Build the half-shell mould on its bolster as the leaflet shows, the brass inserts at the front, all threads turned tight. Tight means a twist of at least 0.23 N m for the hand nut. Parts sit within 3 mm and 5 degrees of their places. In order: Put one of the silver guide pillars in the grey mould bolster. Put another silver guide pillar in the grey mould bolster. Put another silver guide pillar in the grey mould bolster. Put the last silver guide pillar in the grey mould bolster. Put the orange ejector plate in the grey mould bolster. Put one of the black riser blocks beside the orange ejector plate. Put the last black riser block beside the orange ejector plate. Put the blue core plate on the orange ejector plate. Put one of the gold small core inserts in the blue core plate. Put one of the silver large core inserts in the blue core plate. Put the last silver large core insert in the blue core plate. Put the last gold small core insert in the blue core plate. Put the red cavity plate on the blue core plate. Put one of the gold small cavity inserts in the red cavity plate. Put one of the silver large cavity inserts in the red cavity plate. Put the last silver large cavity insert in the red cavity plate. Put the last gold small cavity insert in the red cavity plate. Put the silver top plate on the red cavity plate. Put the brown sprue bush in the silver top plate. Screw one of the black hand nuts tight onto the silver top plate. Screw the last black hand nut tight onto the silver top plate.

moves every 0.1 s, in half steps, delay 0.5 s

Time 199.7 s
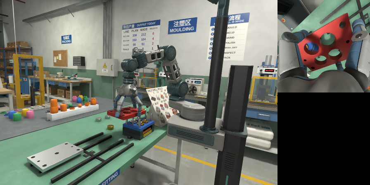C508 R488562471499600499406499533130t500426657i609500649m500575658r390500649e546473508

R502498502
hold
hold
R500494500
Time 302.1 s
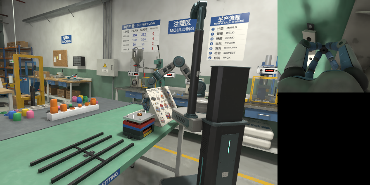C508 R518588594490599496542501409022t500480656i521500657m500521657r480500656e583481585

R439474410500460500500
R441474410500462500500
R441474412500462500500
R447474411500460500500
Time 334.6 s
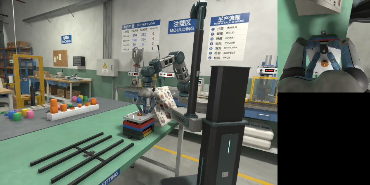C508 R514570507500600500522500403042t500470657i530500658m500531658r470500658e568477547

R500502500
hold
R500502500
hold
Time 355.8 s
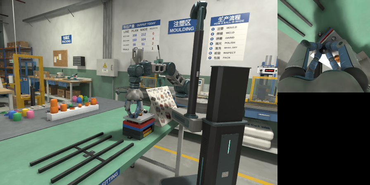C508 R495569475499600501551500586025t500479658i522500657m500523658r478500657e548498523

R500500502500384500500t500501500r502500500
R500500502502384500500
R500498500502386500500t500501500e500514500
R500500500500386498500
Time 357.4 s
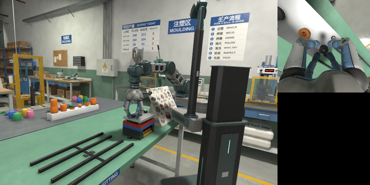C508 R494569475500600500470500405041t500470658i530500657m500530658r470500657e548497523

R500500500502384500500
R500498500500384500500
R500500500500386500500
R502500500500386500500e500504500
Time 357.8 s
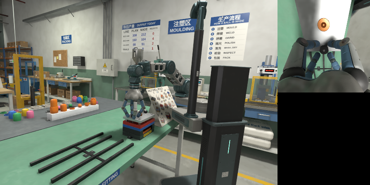C508 R495569475500600500540500409041t500470658i530500657m500530658r470500657e547496524

R502498498500384500500
R500500500500392500500
R500500500500430500500
R500500500500472500500
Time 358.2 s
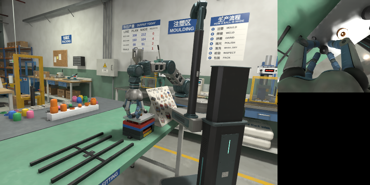C508 R494569475500600501597500478041t500470658i530500657m500530658r470500657e548495523

hold
hold
R500500500500508500500t500506500i494500500m500493499r506500500
R500500500500522500500t500512500i488500500m500487499r512500500
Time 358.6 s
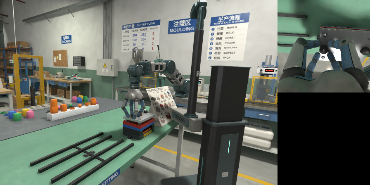C508 R494569475500600500590500543041t500470658i530500657m500530658r470500657e548495523

R500500500500558500500t500511500i488500500
R500500500500594500500t500506498i491500497m500491497r508500497
R500500500500612500500t500510493i484500490m500481489r517500490
R500500500500614502500t500516489i474500483m500471482r527500483e502508500
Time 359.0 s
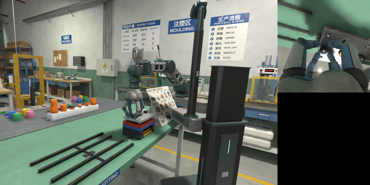C508 R494569475500600500588500548041t500470658i530500657m500530658r470500657e548495523

R500498500500614502500t500517490i473500483m500471482r527500483
R500496500500616502500i473500483m500471482r527500483
R500496500500616500500
R500496500500616500500i473500483
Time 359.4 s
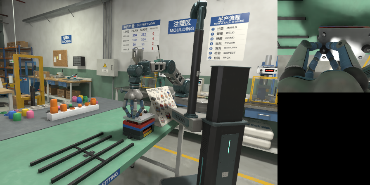C508 R495569475500600501600500502024t500479658i521500658m500522658r478500658e547495523

R500496500500616502500m500471482e502506500
R500496500500616502500
R500496500500616502500
R498496500500616500500
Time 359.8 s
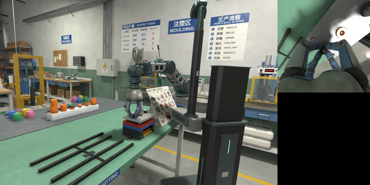C508 R495570475500600501569501428021t500480656i520500656m500521657r480500656e548496523

R498496500498614500500
R498496500498614502500
R498496500500616502500e502506502
R498496500500616500500
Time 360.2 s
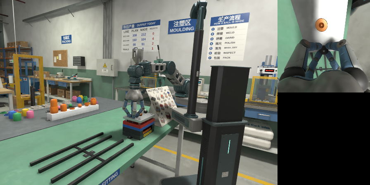C508 R495570475500600501494501400021t500480656i520500656m500521657r480500656e548497523

R498496500500616500500
R498496500500616502500
R498496500500616502500
R498496500498616502500e499506504
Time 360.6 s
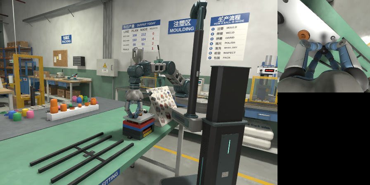C508 R495570475500600501416500445021t500480656i520500656m500521656r480500656e548497523

R498496502498616502500
R498496502500616502500
R498496502500616500500
R498496502498616500500
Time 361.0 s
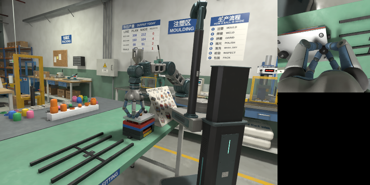C508 R495570475500600501401500514021t500480656i520500656m500521656r480500656e548498523

R498496502498614502500
R500496502500616502500
R500496502500616502500
R500496502500608500500
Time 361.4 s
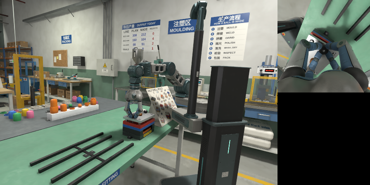C508 R495570475500600501443499582021t500480656i520500656m500521657r480500656e548499523

R500496500500570500500
R500496500500528500500
Rm500470481
hold
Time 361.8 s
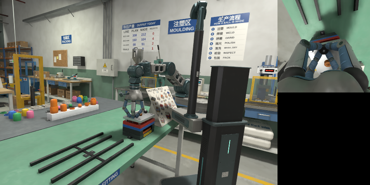C508 R495570475500600501522499597021t500480656i520500656m500521657r480500656e548498523

hold
R500496502500492502500t500508497i486500493m500484492r515500493
R500496502500478502500t500501500i499500500m500501500r501500500
R500496502500442500500t500498500i502500500m500502500r498500500
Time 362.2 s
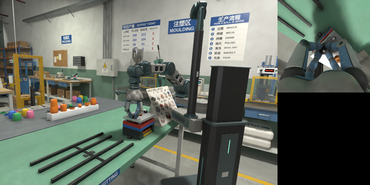C508 R495570475500600501560499580021t500480656i520500656m500521657r480500656e548498523

R500498500500408498500t500496500i504500500m500504500r496500500
R500498500500388498500t500494500i506500500m500506500r494500500
R502500500500384500500t500492501i507500501m500507500r494500500
R502500502502384500500m500505500r495500500
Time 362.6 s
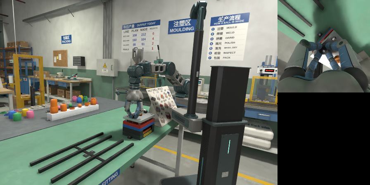C508 R495570475499600500550500587024t500479656i521500657m500522657r478500657e548498523

R502500502502384500500t500497500m500502500
R500500500500384500500r499500500
R500500500500384498500t500500501i501500500
R500500500500384498500
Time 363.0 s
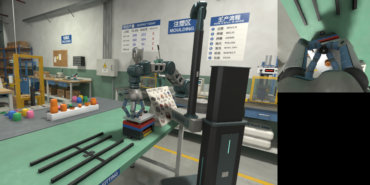C508 R494569475500600500484500599036t500473657i527500657m500528657r473500657e548497524

R500500498500384500500
R500500500500386500500
R502500500502386500500t500500499e502522500
R500500500502384500500
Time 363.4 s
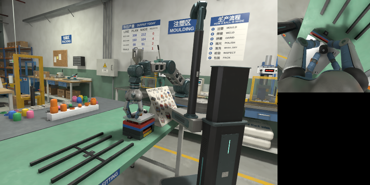C508 R494570476500600500417499555041t500470657i529500657m500530657r470500657e548495523

R502500500500384500500
R500498500500384498500
R500500500502384498500
R500500500502384500500e500504498
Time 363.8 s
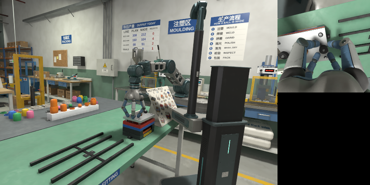C508 R494570475500600501406500466041t500470658i530500657m500530657r470500657e548496523

R500500500500386500500
R502500500500386500500
R500500500500384500500
R500498498500384500500
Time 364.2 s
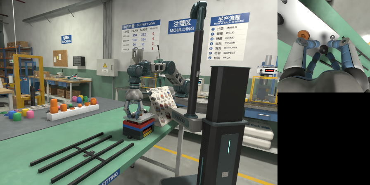C508 R494570475500600501453501412041t500470657i530500657m500530657r470500657e547496523

R500498500502384500500
R500500500502384500500e501504496
R502500500500384500500
R502500500500386500500
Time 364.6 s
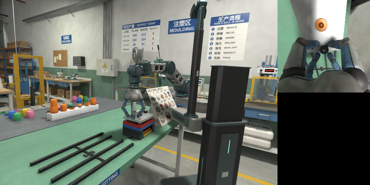C508 R494570475500600500533500405041t500470657i530500657m500530657r470500657e548496523

R500498502500386500500
R500500500500384500500
R500500500500392500500e498504500
R500500500502430500500
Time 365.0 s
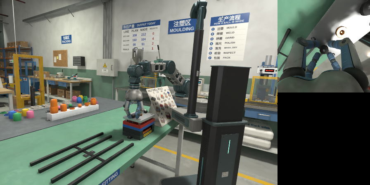C508 R495570475500600500595500470041t500470657i530500657m500530657r470500657e548496523

hold
R500500500500496500500
hold
hold
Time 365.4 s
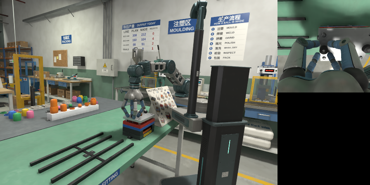C508 R494570475500600500589500545041t500470657i530500657m500530657r470500657e548495524

hold
R500498500500508500500t500511500i488500500m500489500r511500500
R502500500500522500500
R502500498500558500500t500511500m500489500r511500500
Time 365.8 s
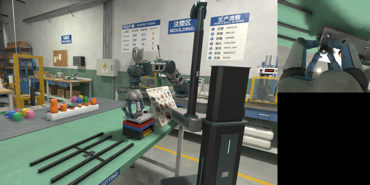C508 R494570475500600501587500550041t500470657i530500657m500530657r470500657e548496523

R500500500500592500500t500503498i493500497m500493497r507500497
R500500500500610500500t500510494i482500489m500482490r517500490
R500500500500616502500t500517489i472500481m500472481r527500482
R500498500500616502500i472500482m500472482r527500483e504506503
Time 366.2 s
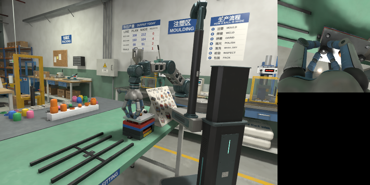C508 R494570475500600501590500544027t500478657i522500658m500524658r476500657e548496523

R500498500500616502500i472500482m500472482r527500483
R500496500498616500500r527500483
R498496500498616500500
R498496500500616502500
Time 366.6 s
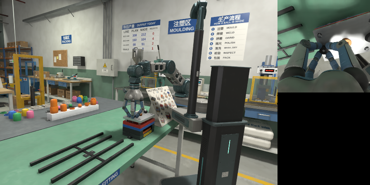C508 R495570475500600501593501463021t500480656i520500656m500521656r480500656e548495523

R498496500500616502500e500506500
R498496500500616502500
R498496500498616502500
R498496500498616500500
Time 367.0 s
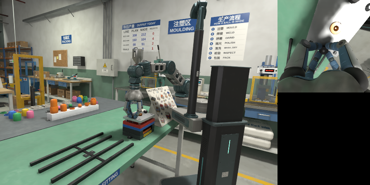C508 R495570475500600500536500407021t500480656i520500656m500521656r480500656e548496524

R498496500500616500500
R498496500500616500500e498506500
R498496500500616502500
R498496500500616502500
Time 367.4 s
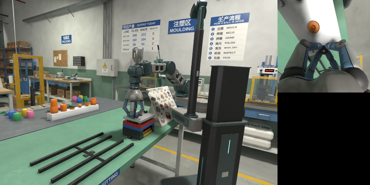C508 R495570475499600501465501406021t500480656i520500656m500520656r480500656e548497523

R498496500500618502500
R498496502498618502500
R498496502498616502500
R498496502500616500500
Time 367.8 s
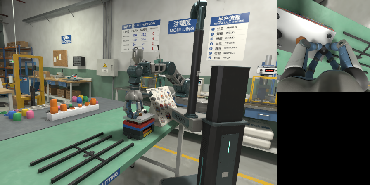C508 R495570475500600501404500472021t500480656i520500656m500520656r480500656e548498523

R498496502500616500500
R500496502500616502500
R500496502500616502500
R500496502500616502500
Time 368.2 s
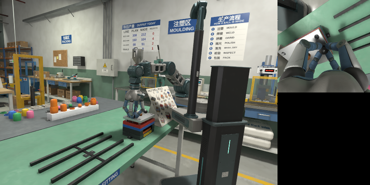C508 R495570475500600501410499543021t500480656i520500656m500520656r479500656e548498523

R500496500500616502500
R500496500500616502500
R500496500498608500500
R500496500498570500500
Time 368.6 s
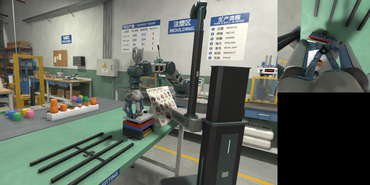C508 R495570475500600501471499596021t500480656i520500656m500520656r479500656e548498523

R500496500500528500500
hold
hold
R500496500500492502500t500512494i478499488m501478488r522499488
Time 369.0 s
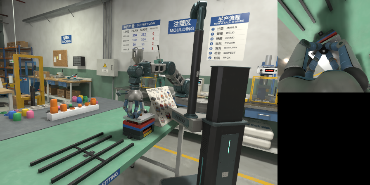C508 R495570475500600501549499587021t500480655i520500656m500521656r479500656e548498523

R500496500500478502500t500504498i492500496m500492496r508500496
R500496500500442500500t500499500i501500500m500501500r499500500
R500496500500408498500t500497500i503500500m500503500r497500500
R500498502500388500500t500495500i505500500m500504500r495500500
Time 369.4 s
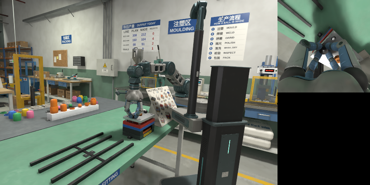C508 R495570475500600501560499580021t500480655i520500656m500521656r479500656e547498523

R502500502500384500500t500493501i508500500m500506500r494500500
R502500500502384500500t500492501m500506500r494500500
R500500500502384500500t500496501m500504500
R500500500502384498500i502500501r498500501
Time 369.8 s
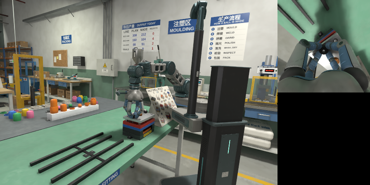C508 R494570475500600500516500599027t500478656i523500657m500524657r476500657e548497523

R500500500500384498500m500500501
R500500500500384498500
R500500502500384500500
R502500500500384500500
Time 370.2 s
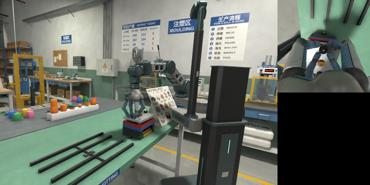C508 R494570475499600501438499578041t500470657i530500657m500530657r470500657e548496523

R502500500500384500500
R500500500502384500500e502528502
R500500500502384500500
R502500500502386498500
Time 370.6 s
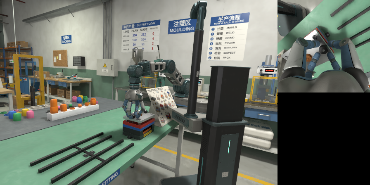C508 R494570475500600500400500507040t500470657i530500658m500530658r470500658e547494523

R500498498500386498500e498498502
R500500500500384498500
R502500502500384500500
R500500500500384500500
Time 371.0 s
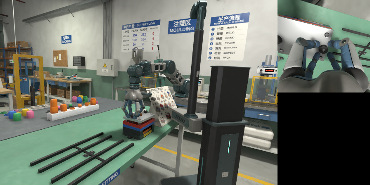C508 R495570476499600500428500431040t500470657i530500658m500530658r470500658e548497523

R500500498502384500500
R500498500502384500500e504500499
R500498500500384500500
R500500500500386500500
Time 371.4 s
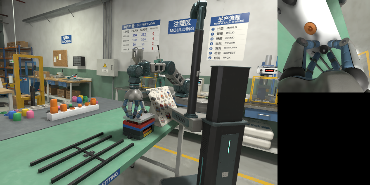C508 R495570475500600500492500400040t500470657i530500658m500530658r470500658e548497524

R500500500500386500500
R502500500500384500500e502500502
R502500500500384500500
R500500500502384500500
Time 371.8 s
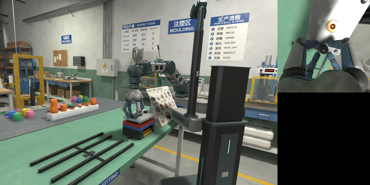C508 R494570475500600501575500434040t500470657i530500658m500530658r470500658e548496523

R500498500502392500500
R500500500500430500500
R500500502500472500500
hold
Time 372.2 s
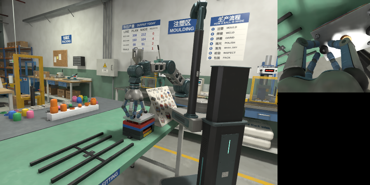C508 R495570475500600500600500501040t500470657i530500658m500530658r470500658e548496523

hold
hold
R500500500500508500500t500511501i487500500m500488500r513500500
R500500500500522500500
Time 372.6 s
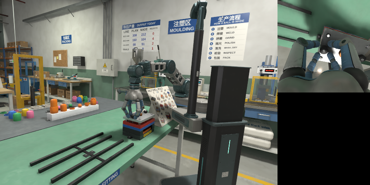C508 R494570475500600501586500551040t500470657i530500658m500530658r470500658e548495523

R500500500500558500500t500510500i492500499m500494499r508500499e502506502
R500500500498594500500t500502499m500497499
R500500500498612500500t500506496i490500494m500488494r511500494
R500500500500616500500t500510494i482500491m500480490r518500491
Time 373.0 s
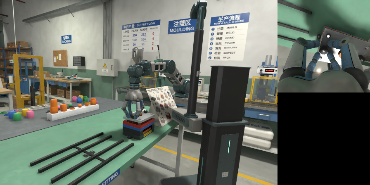C508 R494570475500600501588500547030t500475658i525500658m500525658r475500658e548495523

R500498500500616502500t500515491i476500486m500473485r525500486e502506500
R500498500500616502500t500519490i470500482m500468481r530500482
R500498500500616502500t500519490i469500481m500467480r531500481
R500498498500616500500
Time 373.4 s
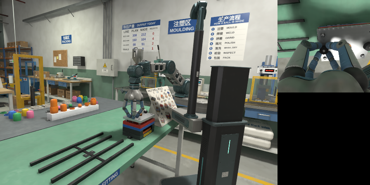C508 R494570475500600500600500494024t500480657i521500658m500523658r478500658e547496523

R500496498500616500500t500519489m500467479r531500480
R498496498500616502500e500506500
R498496500500616502500
R498496500498616502500
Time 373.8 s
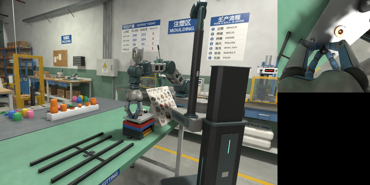C508 R495570475500600501563501422021t500481656i520500657m500521658r480500657e548496523

R498496500498616502500
R498496500500616502500
R498496500500618500500
R498496500498618500500e497506504
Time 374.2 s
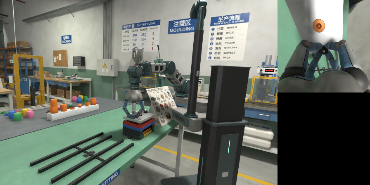C508 R495570475500600501485501401021t500481656i520500657m500521657r480500657e548497523

R498496500498616502500
R498496500500616502500
R498496500500616500500e498506500
R498496502500616500500
